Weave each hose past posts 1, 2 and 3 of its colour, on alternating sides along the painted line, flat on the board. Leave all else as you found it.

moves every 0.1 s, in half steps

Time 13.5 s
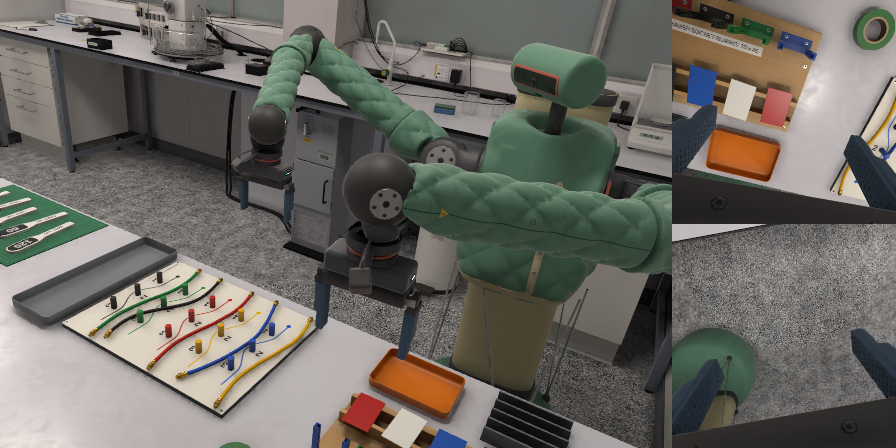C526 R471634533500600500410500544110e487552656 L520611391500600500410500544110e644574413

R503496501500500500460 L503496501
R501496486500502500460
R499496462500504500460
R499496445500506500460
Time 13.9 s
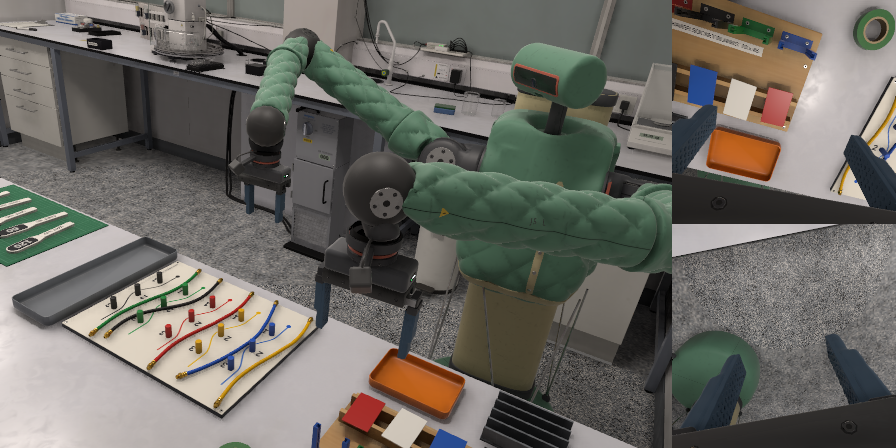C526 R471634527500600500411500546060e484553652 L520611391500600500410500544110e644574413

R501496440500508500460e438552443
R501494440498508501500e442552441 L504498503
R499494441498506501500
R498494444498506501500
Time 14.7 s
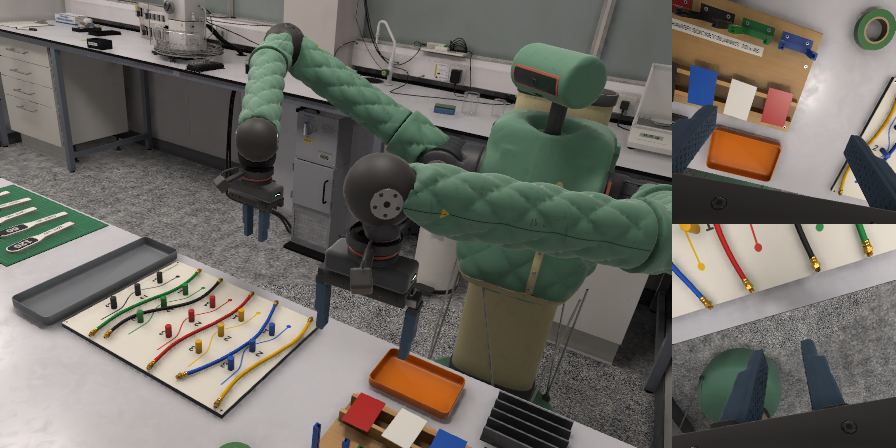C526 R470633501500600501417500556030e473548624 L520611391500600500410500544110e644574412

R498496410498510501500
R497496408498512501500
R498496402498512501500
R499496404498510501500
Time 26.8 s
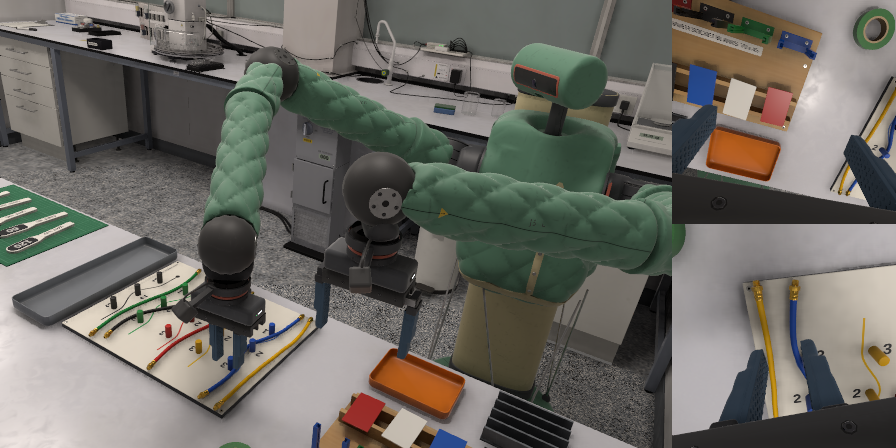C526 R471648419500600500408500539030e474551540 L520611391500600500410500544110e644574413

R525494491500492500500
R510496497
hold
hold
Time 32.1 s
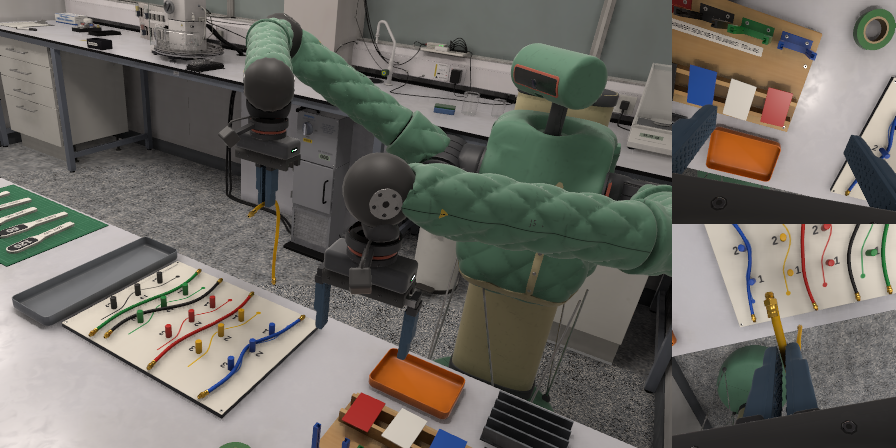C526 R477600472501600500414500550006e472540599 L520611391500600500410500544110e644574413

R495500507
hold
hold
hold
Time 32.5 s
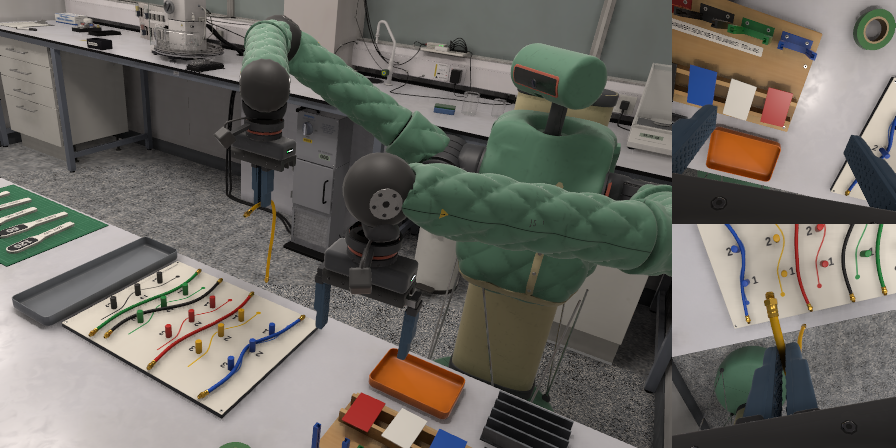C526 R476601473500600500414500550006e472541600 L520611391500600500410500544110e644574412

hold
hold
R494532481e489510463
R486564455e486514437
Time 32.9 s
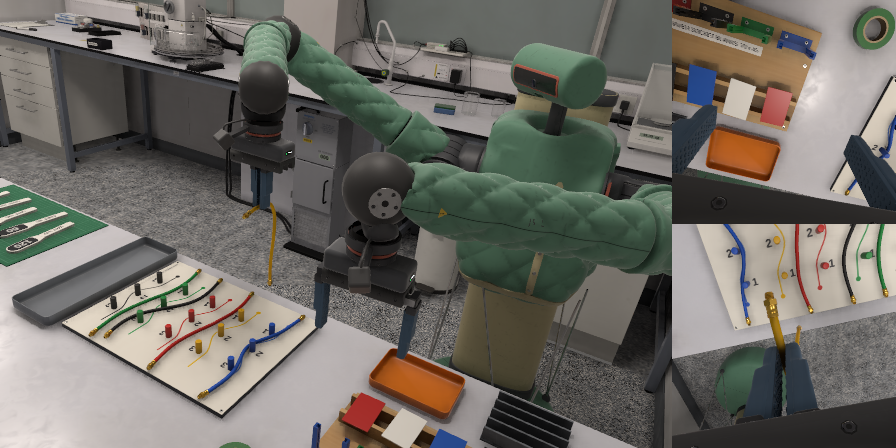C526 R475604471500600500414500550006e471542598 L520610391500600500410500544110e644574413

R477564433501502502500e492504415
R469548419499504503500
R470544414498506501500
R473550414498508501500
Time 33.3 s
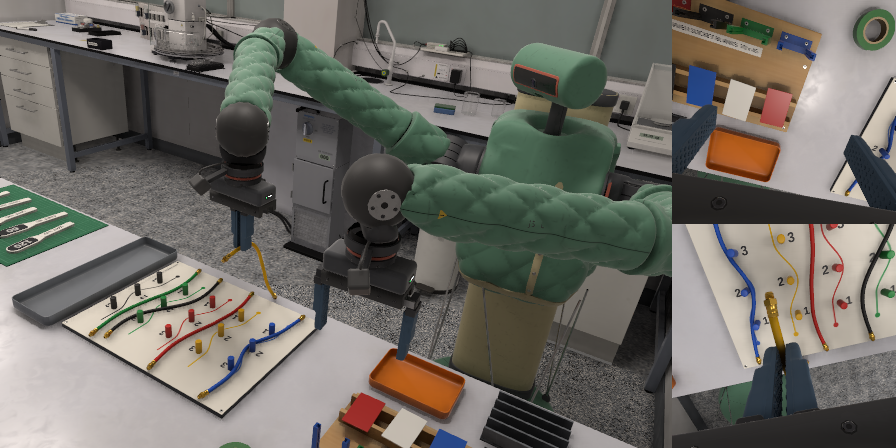C526 R469617454500600501415500553006e471541580 L520611391500600500410500544110e644574413

R478556423497510502500
R482564430497510502500
R481570437498508501500
R477572446498506501500
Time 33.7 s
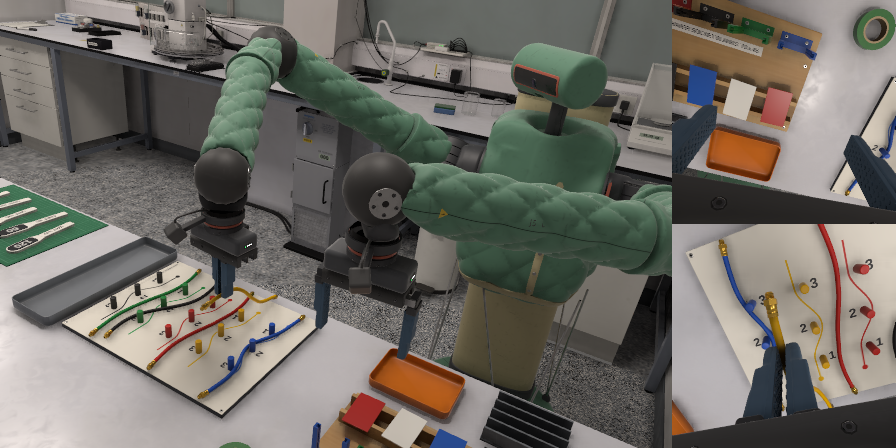C526 R464630440500600501419500558006e472544561 L520611391500600500410500544110e644574413

R460558474498498501500
R439540502498488501500
R428524522498482501500
R428514531500478500500
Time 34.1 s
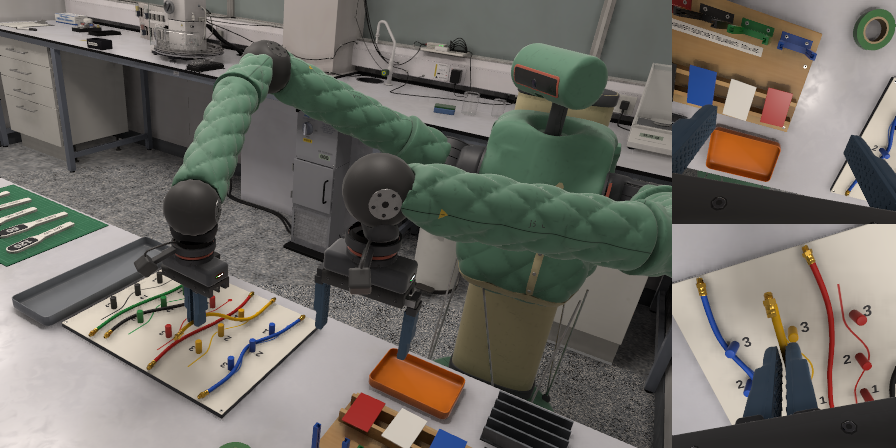C526 R451643436500600500415500552006e468552558 L520611391500600500410500544110e644574412

R445522528500480500500
R463536520500482500500
R496536497
R528528476499504503500
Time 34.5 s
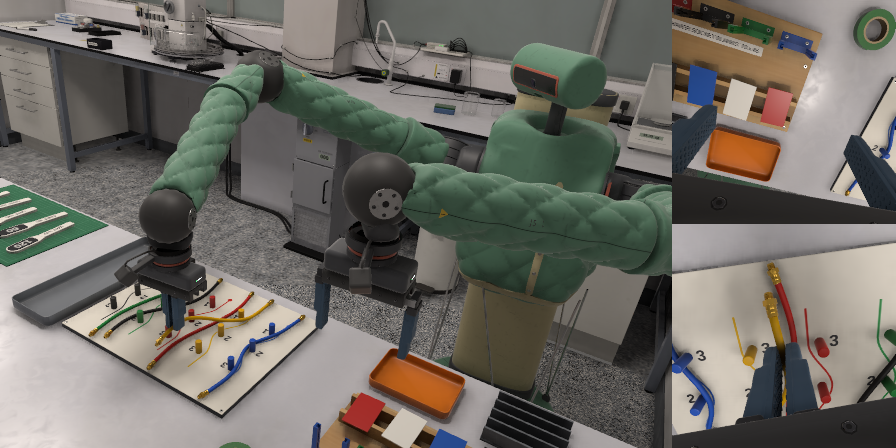C526 R443650439501600500409501541006e465557560 L520611391500600500410500544110e645574412

R554514461499516503500 L504496500
R565504457500526500500
R545514470500524500500
R520528487500518500500 L502496503
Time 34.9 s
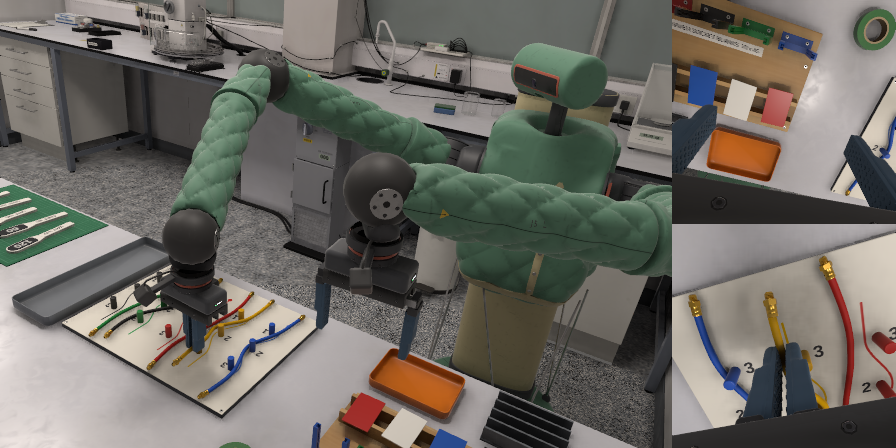C526 R454654431499600500417499555006e469555551 L520611391500600500410500544110e644574412

R499532498
R492524502499496498500 L501498502
R494514501500492500500 L503498501
R497506499498492501500
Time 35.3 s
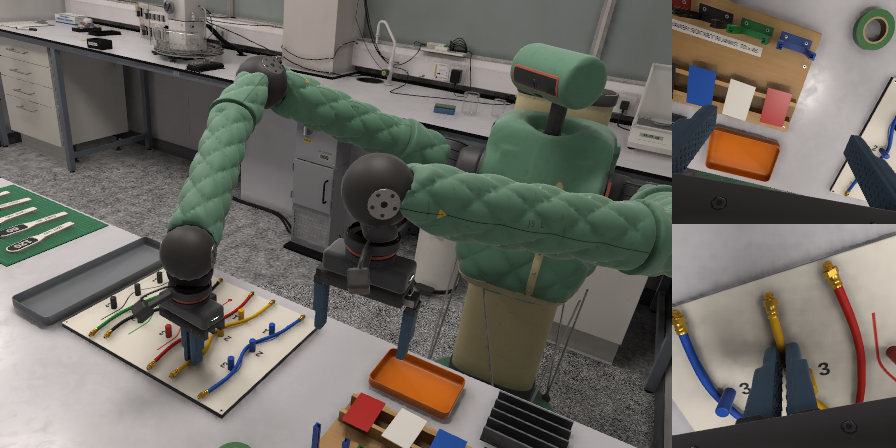C526 R452660431500600500417500556006e468558549 L520611391500600500410500544110e644574413

R497500495498490501500
R495496491500490500514
hold
R501496497 L503496501
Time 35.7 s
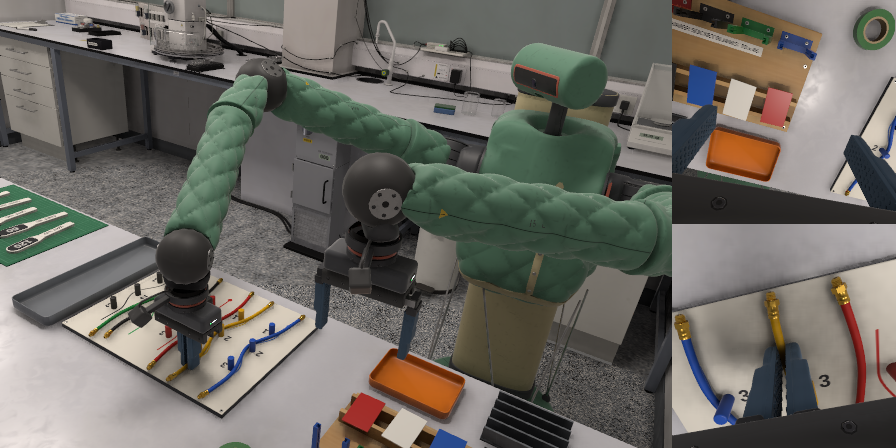C526 R451661429500600500414500550006e468559548 L520611391500600500410500544110e644574413

R503496501
hold
hold
L504498503
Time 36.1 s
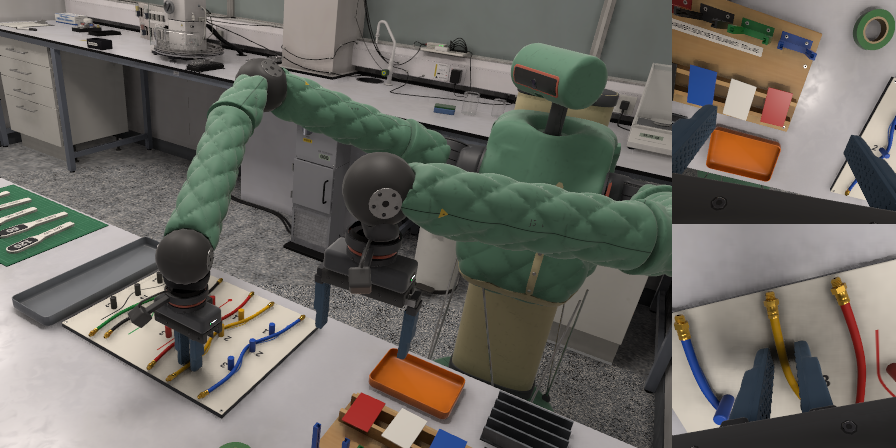C526 R451661429500600500414500551020e468559548 L520611391500600500410500544110e644574412

hold
hold
L503496501
hold
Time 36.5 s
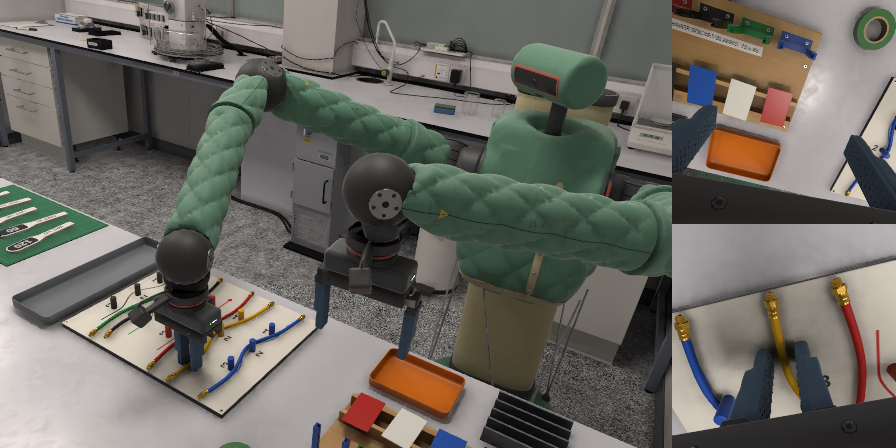C526 R451661429500600500414500551020e468559548 L520611391500600500410500544110e644574412

hold
hold
hold
hold
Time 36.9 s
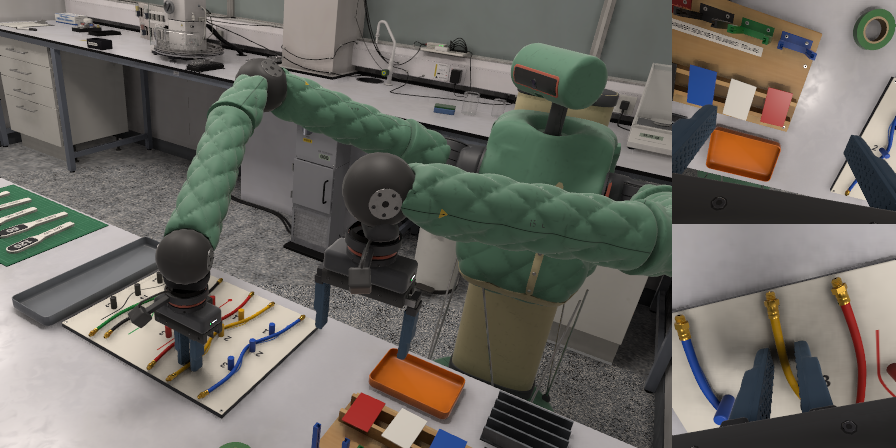C526 R451661429500600500414500551020e468559548 L520611391500600500410500544110e644574412

R501470502501496502510
R496444505501490502500
R477432520500488500500
R456440536500486500500
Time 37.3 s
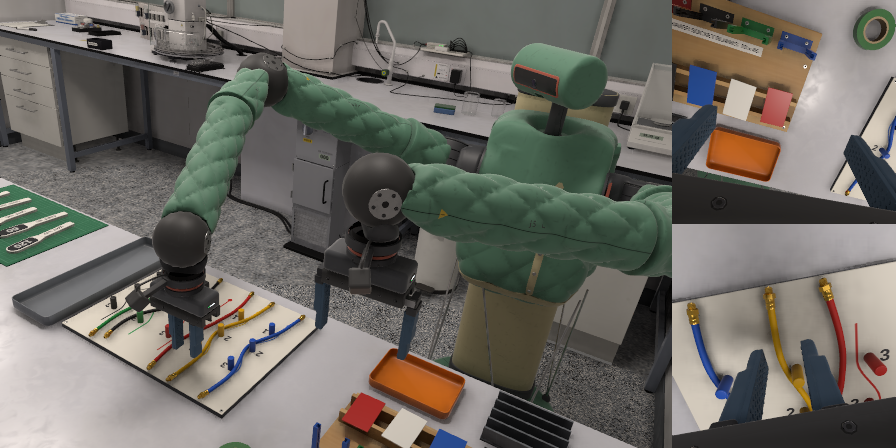C526 R449652431500600500411500545030e468556551 L520611391500600500410500544110e644574412

R447462541500486500500
R453486535500490500500 L501498502
R472498520500494500500
hold
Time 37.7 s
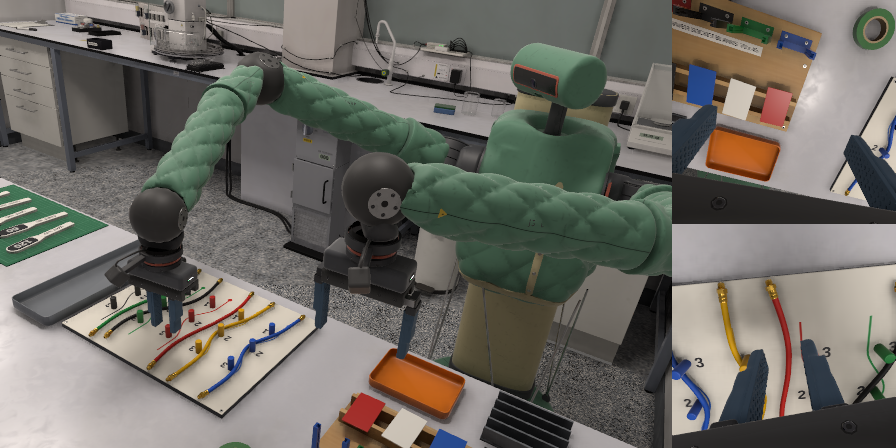C526 R439648437500600500407500538030e466558558 L520611391500600500410500544110e644574412

L506496499
hold
hold
hold
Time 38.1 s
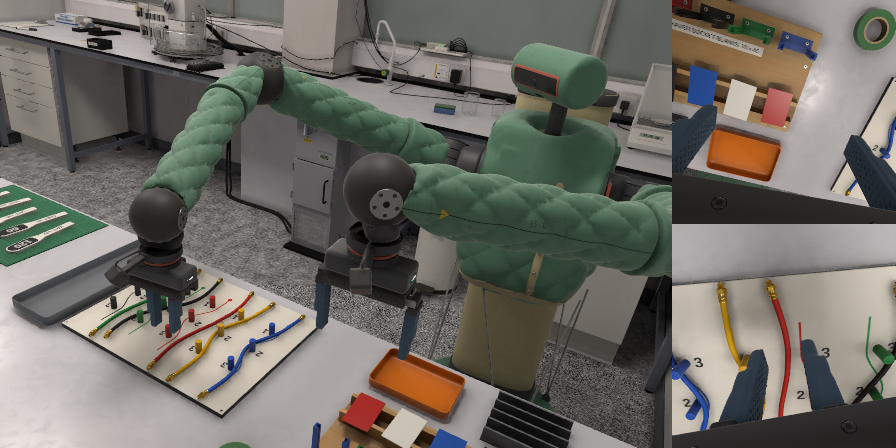C526 R439648438500600500407500538030e466558558 L520611391500600500410500544110e644574412

hold
R503496501 L503498501
hold
R503512501500500500490
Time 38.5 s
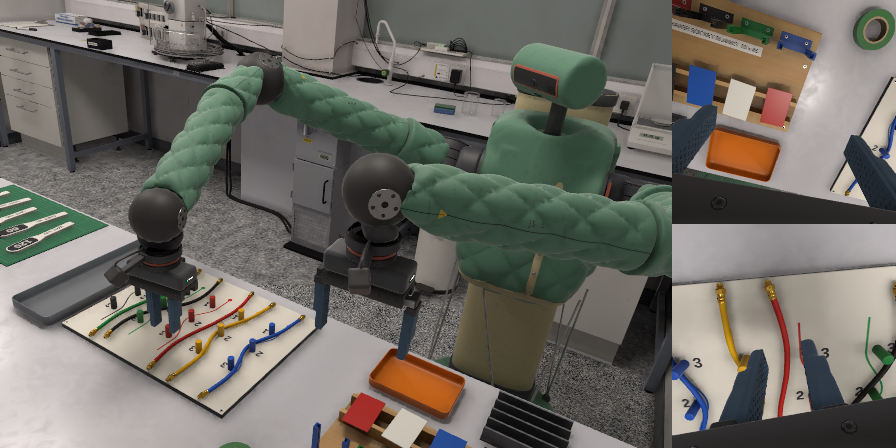C526 R439648438500600500407500538030e466558558 L520611391500600500410500544110e644574412

R501548497
R498564497
R499546498
R501522502 L504496503
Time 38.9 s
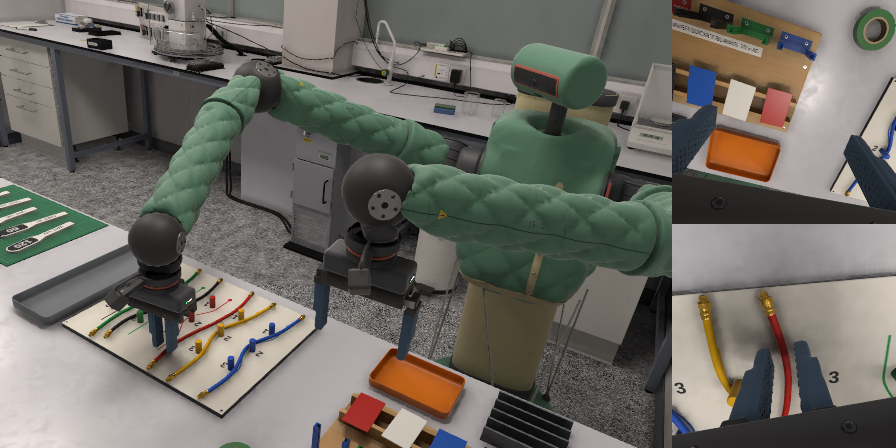C526 R438659437500600500407500538020e465562555 L520611391500600500410500544110e644574412

R504508503
R504502503
hold
hold
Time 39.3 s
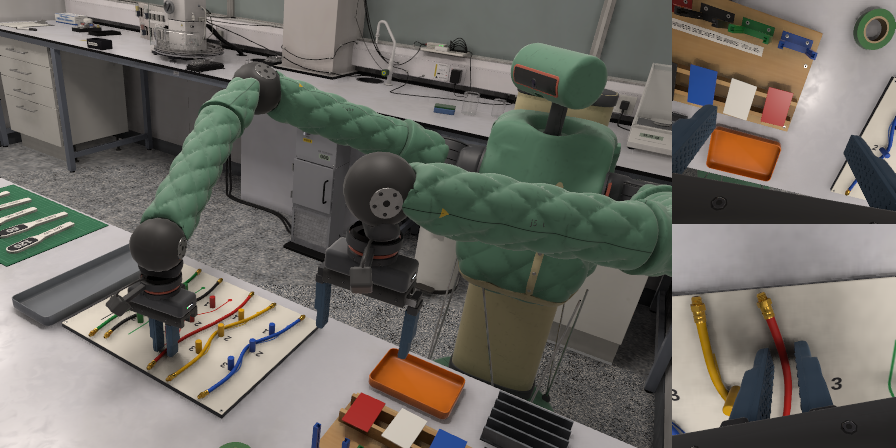C526 R438661437500600500407500538020e464563555 L520611391500600500410500544110e645574412

R503496501500500500480
hold
hold
hold
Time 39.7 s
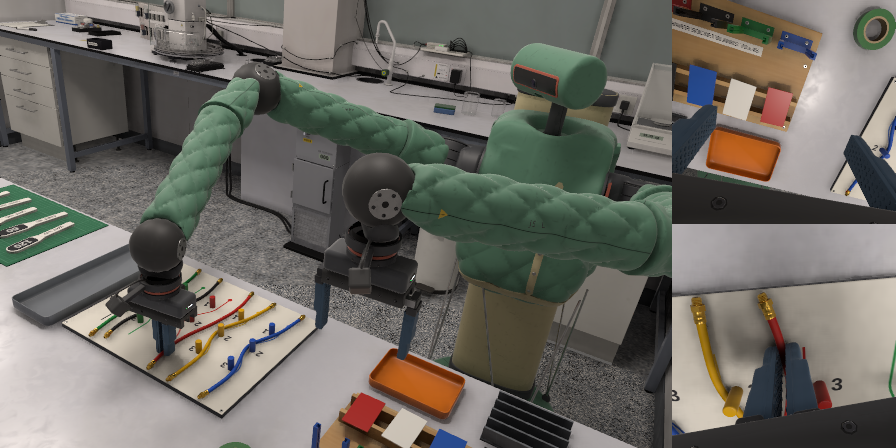C526 R438661437500600500407500538006e464563555 L520611391500600500410500544110e644574412

hold
hold
R507464508501504502500
R513430516501506502500
R523408524500508500500
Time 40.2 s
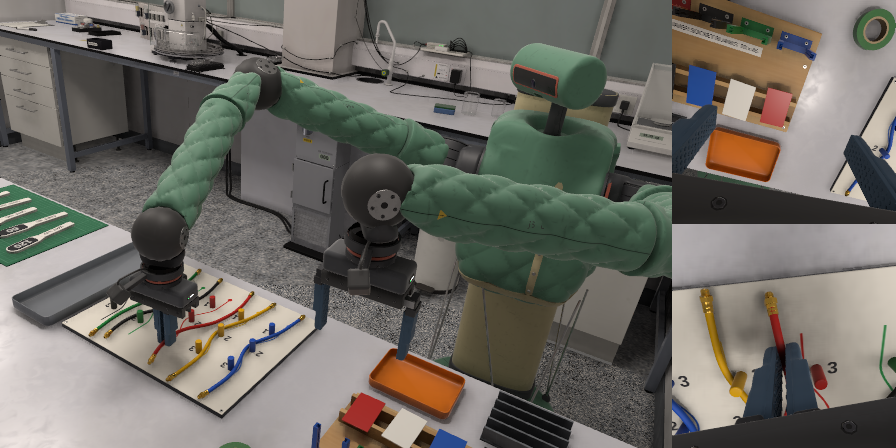C526 R439654438499600500408499540006e465559558 L520611391500600500410500544110e644574412

R528402535500510500500
R535402547500512500500
R539412554502512499500
R546414562502510499500
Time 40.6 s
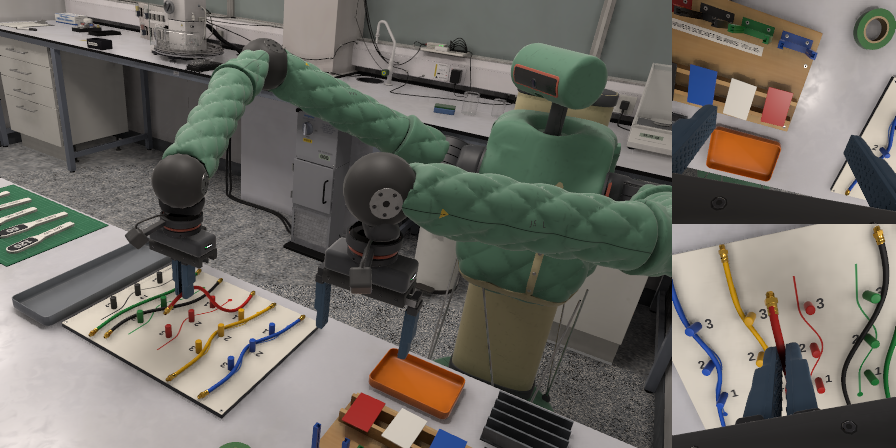C526 R446634448499600500412500548006e467550572 L520611391500600500410500544110e644574412

R548420565502508499500
R550422570e501492564
R552426574
R552432574
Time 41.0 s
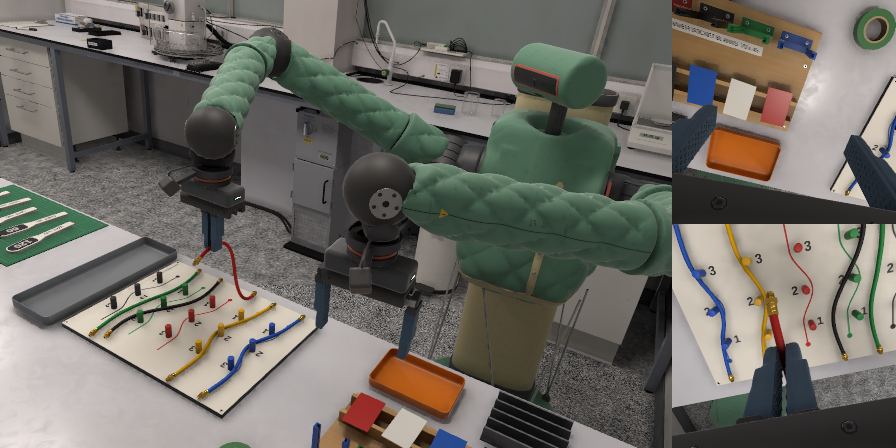C526 R457617463499600500414500551006e467547590 L520611391500600500410500544110e644574412

R549438571
R538448557
R529454544
R511454528
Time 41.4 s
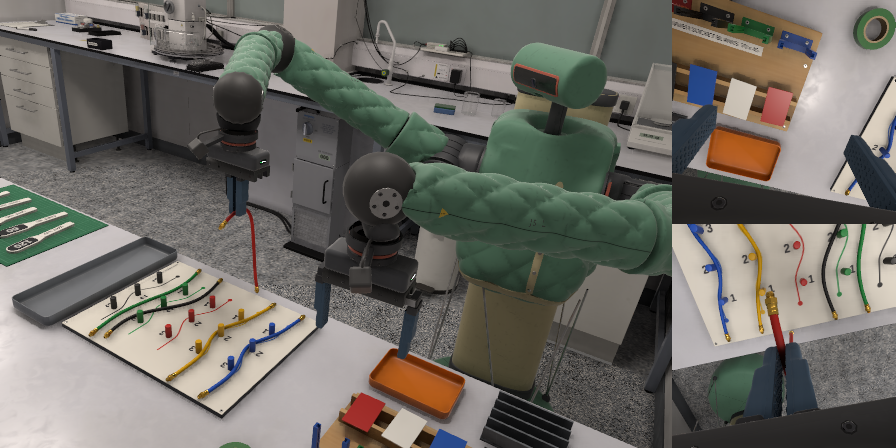C526 R465606476499600500414500551006e469547603 L520611391500600500410500544110e644574412

R496454518
R490462515
R490476515
R491486517
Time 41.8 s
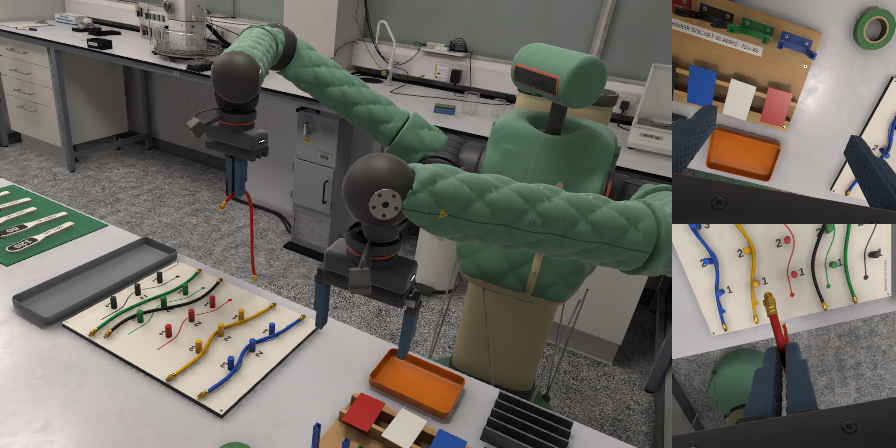C526 R463599479500600500414500551006e469547606 L520611391500600500410500544110e644574412

R491494517
R490506515 L503496501
R492514514
R496510509
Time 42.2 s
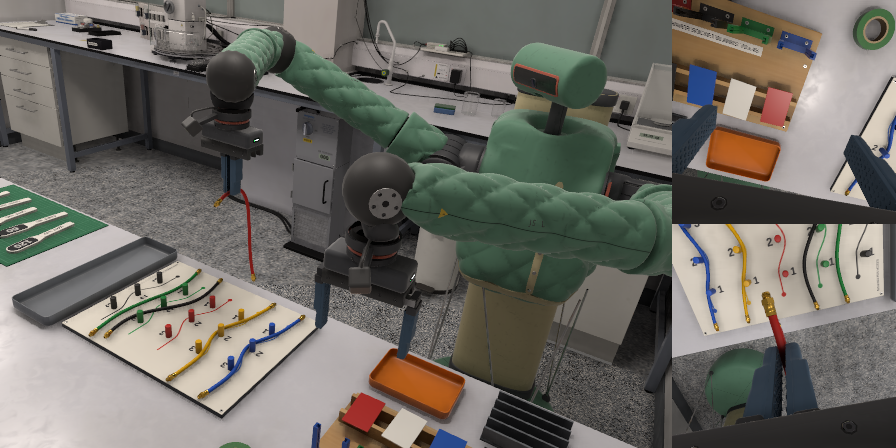C526 R460600482500600500414500551006e469549609 L520611391500600500410500544110e644574412

hold
hold
hold
hold
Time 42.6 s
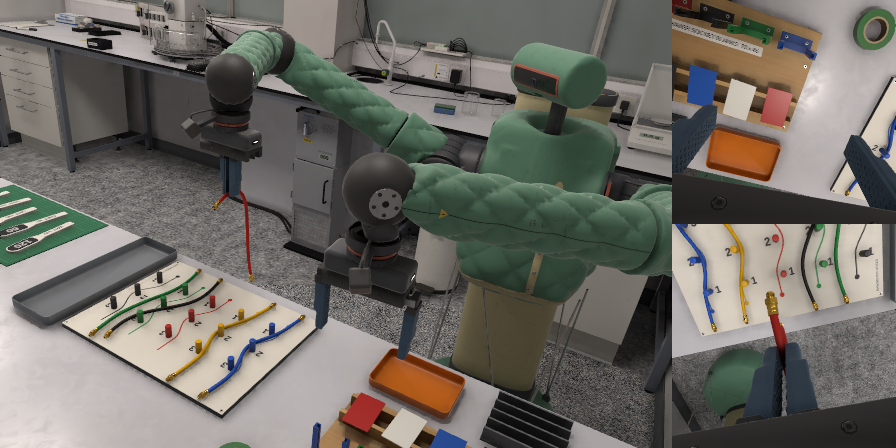C526 R460601483500600500414500551006e468550609 L520611391500600500410500544110e644574412

hold
hold
R494530481
R485562456e488506441
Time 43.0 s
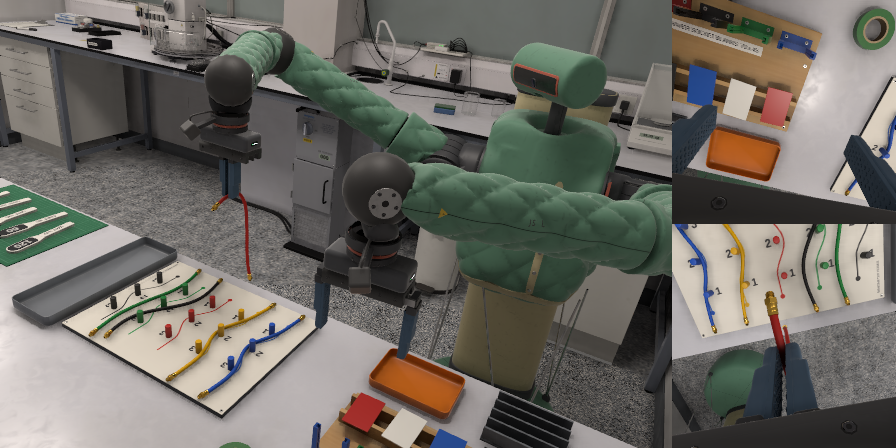C526 R459604481500600500414500551006e468550607 L520610391500600500410500544110e644574412

R475562434500502500500
R469550419498504501500
R469544415498506501500
R472548417498508501500
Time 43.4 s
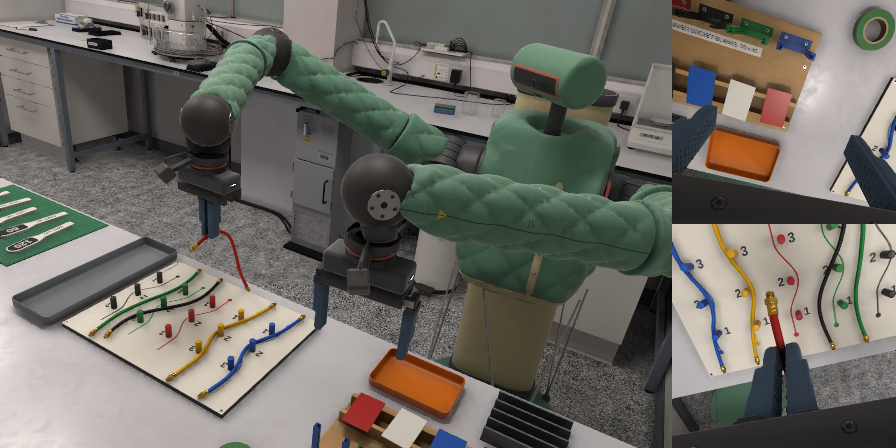C526 R453616466500600501415500552006e467547589 L520611391500600500410500544110e644574412

R478556423498508501500
R482562430497510502500
R481570437497510502500
R478572448498508501500
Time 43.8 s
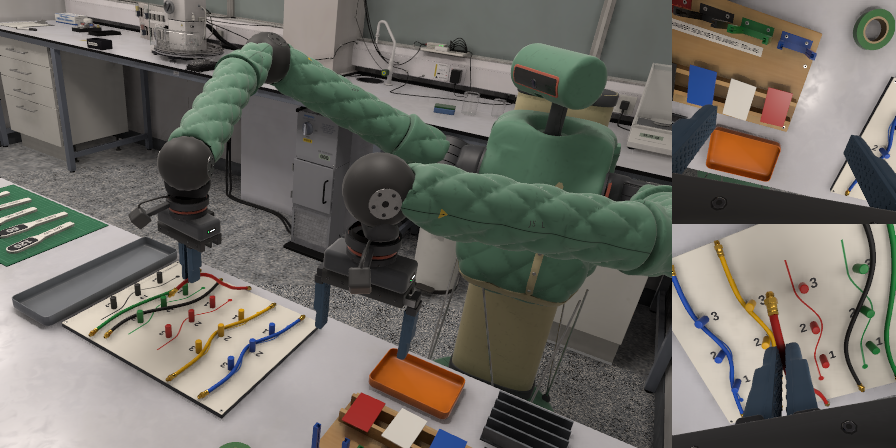C526 R447632448500600500419500559006e468549571 L520611391500600500410500544110e644574412

R460560474498498501500
R441542501498486501500
R430524523498480501500
R428514531500478500500
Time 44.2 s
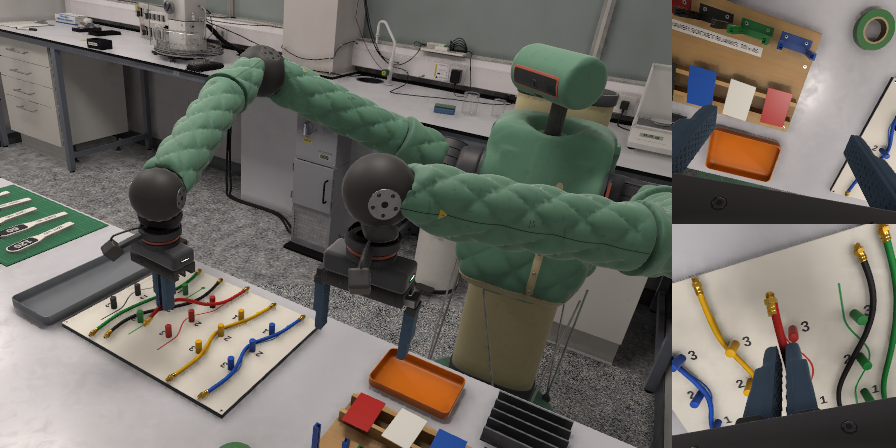C526 R437642445500600500416500554006e465556567 L520611391500600500410500544110e644574412

R443522529501480502500
R465534519501484502500
R496536497
R528528476498502501500
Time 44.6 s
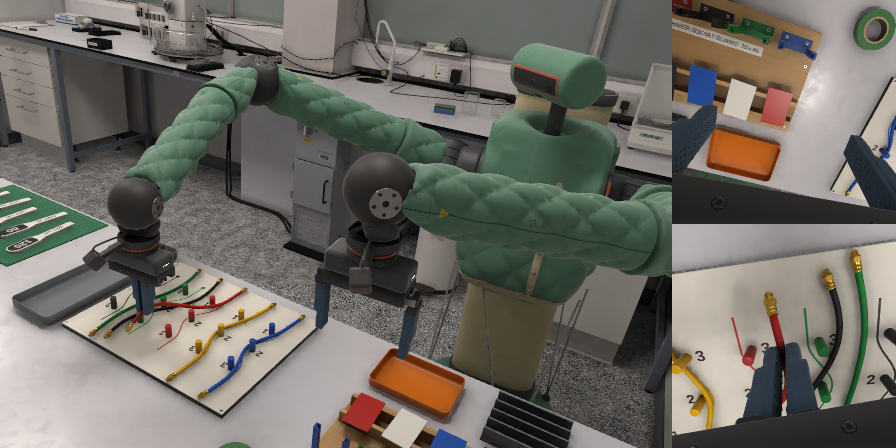C526 R427650449500600500409500542006e463561567 L520611391500600500410500544110e645574412

R554514461498516501500 L504496500
R564506458500526500500 L505496502
R545512470500524500500
R520528487500518500500
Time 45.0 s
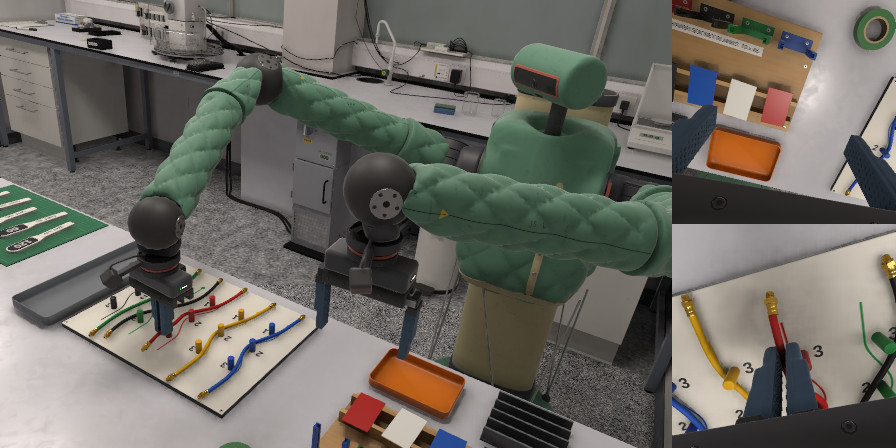C526 R437653441500600500416500554006e465558560 L520611391500600500410500544110e644574412

R499530498
R492526502500498500500 L499498503
R492516502500492500500
R496506500498490501500
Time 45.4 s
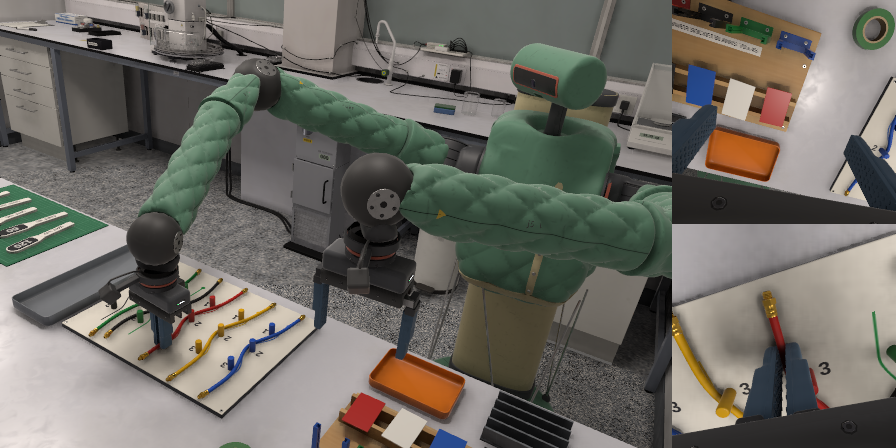C526 R436661441500600500417500556006e464561558 L520611391500600500410500544110e644574412

R497500495498490501500
R497496490500492500514 L505496502
R499496494
R499496498500498500500
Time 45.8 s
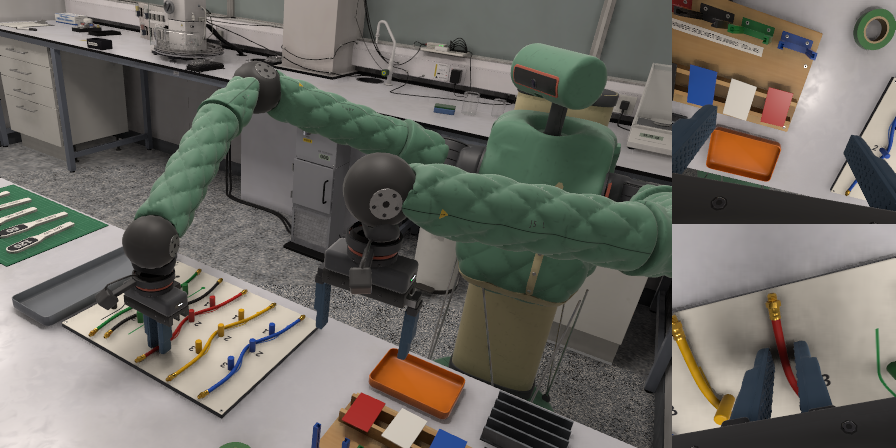C526 R435661439500600500414500551020e464562556 L520611391500600500410500544110e644574412

L503496501
hold
hold
hold
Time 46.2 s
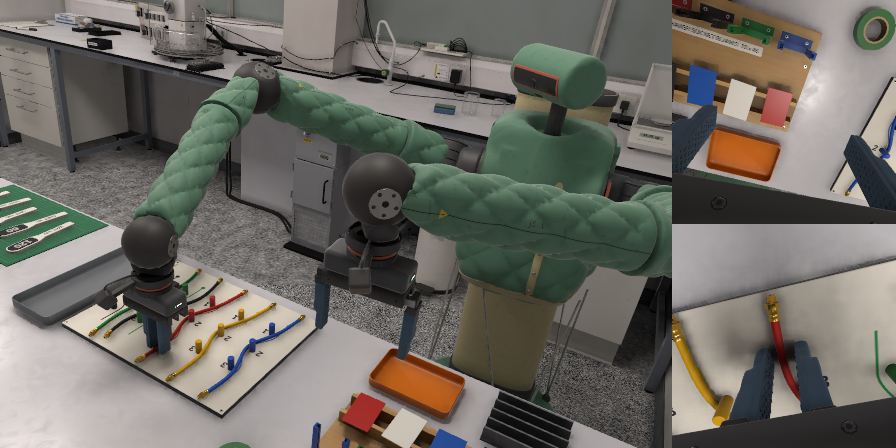C526 R435661439500600500414500551020e464562556 L520611391500600500410500544110e644574412

hold
hold
R504496503
hold
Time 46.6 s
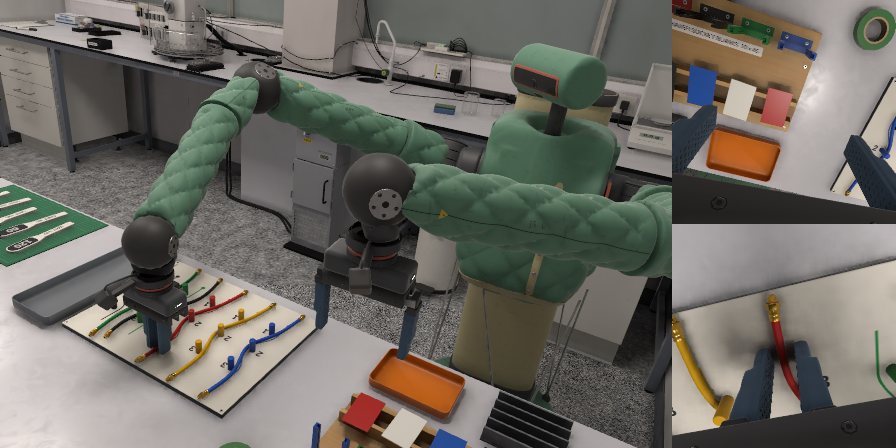C526 R435661439500600500414500551020e464562556 L520611391500600500410500544110e644574412

R501482502501500502510
R497458504
R487442514500498500500
R464440534500496500500
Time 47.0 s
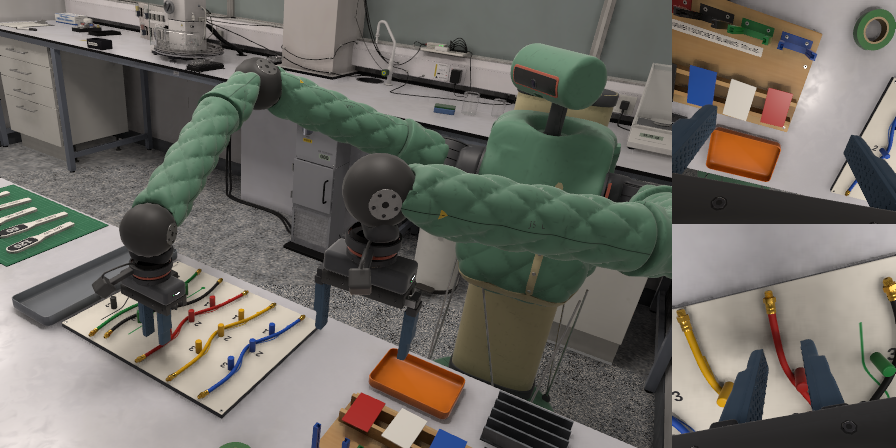C526 R434656439500600500414500550030e465560559 L520611391500600500410500544110e644574412

R441450551 L502496503
R429472562500498500500
R431488561500498500500
R446496551
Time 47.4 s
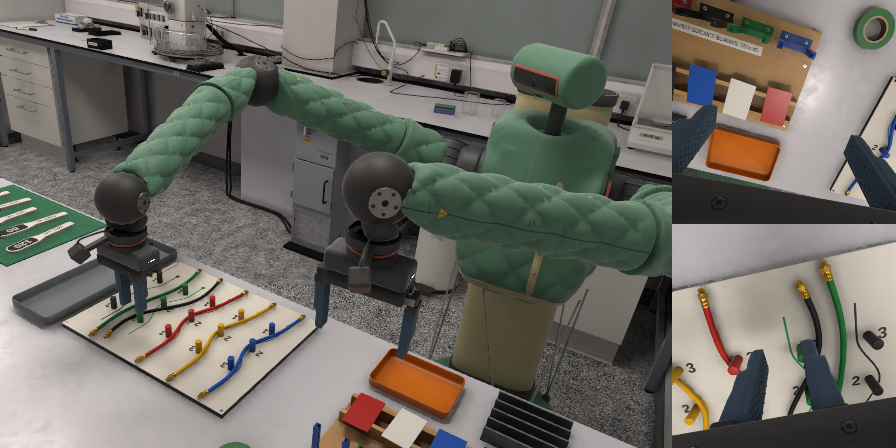C526 R418648452500600500412500548030e462561569 L520611391500600500410500544110e644574412

R462496535501498502500
R486494517 L504496500
hold
hold
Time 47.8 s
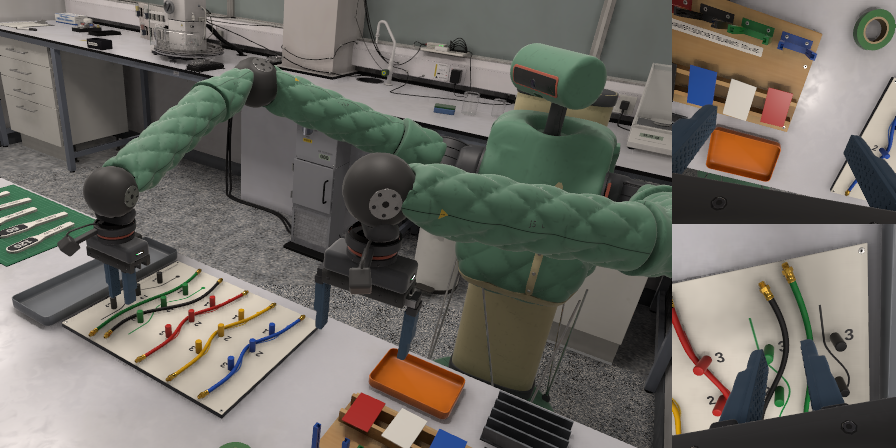C526 R413648456500600500412500547030e461563572 L520611391500600500410500544110e645574412

R503496501
R500514500500498500486
R498550497500494500500
R498566497500494500500
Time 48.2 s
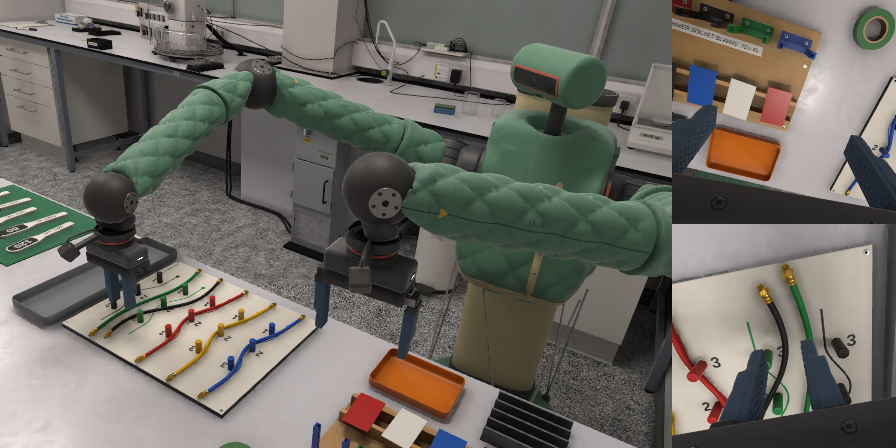C526 R413650456500600500411500546030e461565570 L520611391500600500410500544110e644574412

R501548497
R503520501
R504506503
R504502503
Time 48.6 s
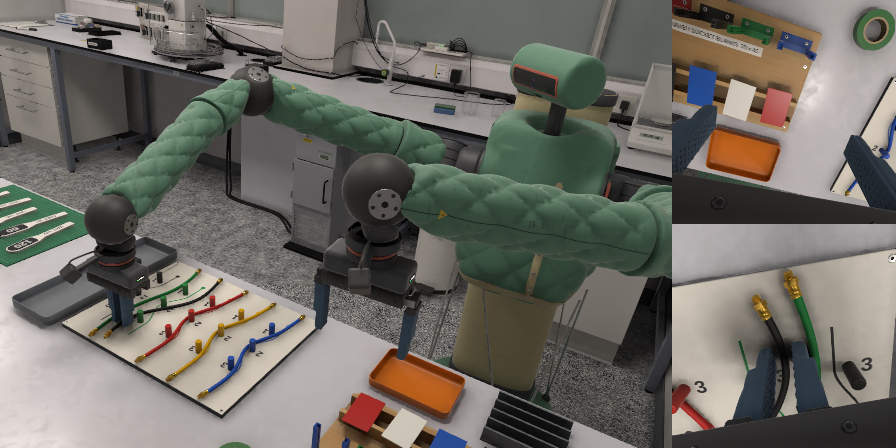C526 R412661456500600500410500545016e460567569 L520611391500600500410500544110e645574412

hold
hold
R501496502500500500484
hold
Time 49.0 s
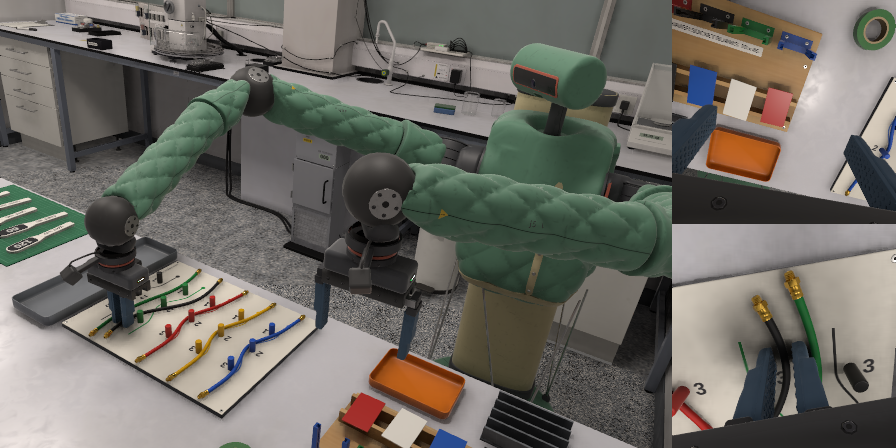C526 R412661456500600500410500544016e460568569 L520611391500600500410500544110e644574412

hold
hold
hold
R503496501
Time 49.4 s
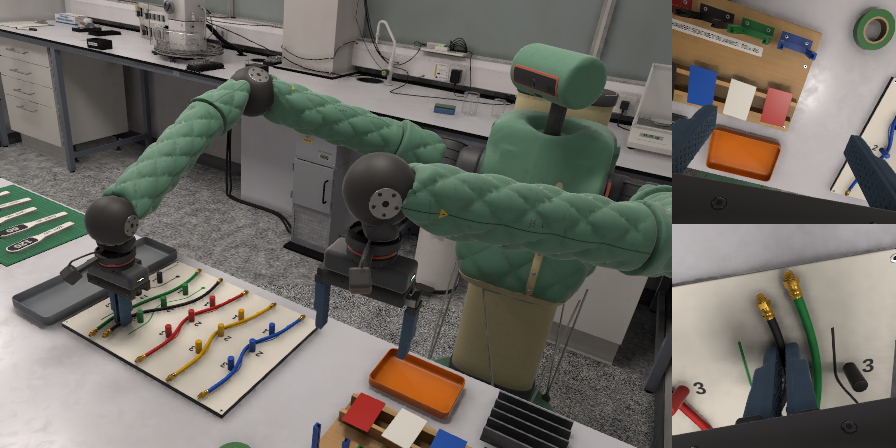C526 R412661456500600500410500544006e460568569 L520611391500600500410500544110e644574412

hold
hold
hold
R508462507
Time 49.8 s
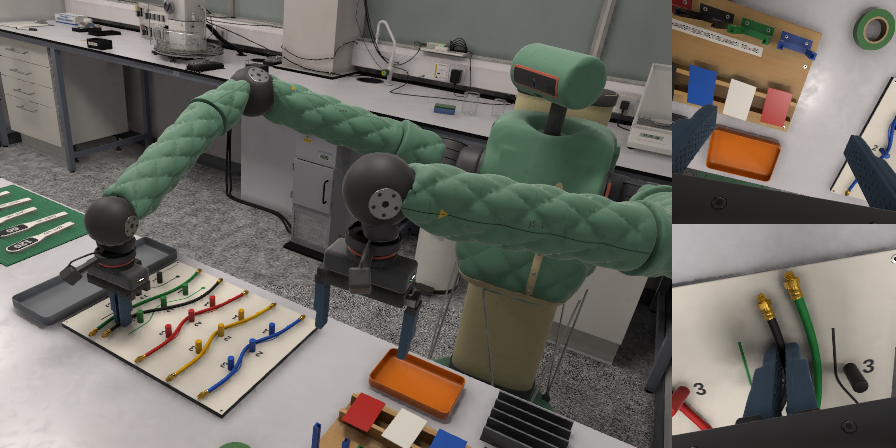C526 R412661455500600500410500544006e460568569 L520611391500600500410500544110e644574412

R518428513500502500500
R531404519500504500500
R541402525500506500500
R549402535500506500500
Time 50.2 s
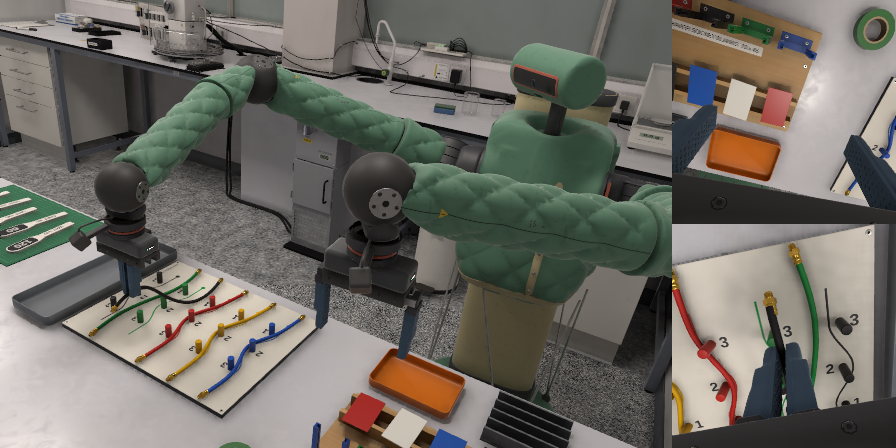C526 R418643459499600500412500547006e462561577 L520611391500600500410500544110e645574412

R554410543502506499500
R559414552e505488550
R563418556502504499500
R563424559
